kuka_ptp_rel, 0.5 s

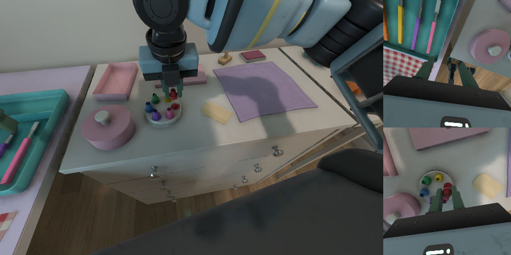R joints 136 23 -83 102 90 -97 88, 520 -66 890, 18 -2 -98, -15 -99 -1, 22. L joints 146 54 -82 113 -70 107 -117, 453 260 957, 1 0 -100, 0 -100 0, 60. Torso joints 254. Base. Head -18 55. Camera 228 -22 1143, 55 -18 -82, -31 -95 0

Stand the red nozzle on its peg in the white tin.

R: PTP_REL {A1 -1.21, A2 0.40, A3 -0.59, A4 0.87, A5 -1.24, A6 0.91, A7 -0.13}
R: GRIP(18.6)
